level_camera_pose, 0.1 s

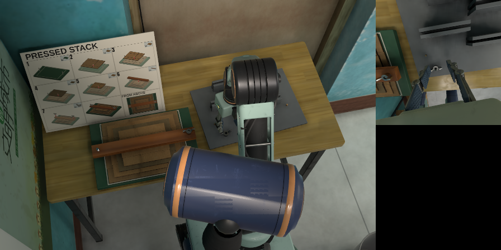R 144 1356 692, 1 100 0, 92 0 39, 52. Camera 2163, 0 89 45, 100 0 0
R536839423501600500592500539052

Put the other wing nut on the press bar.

R536842423501600500592500539052
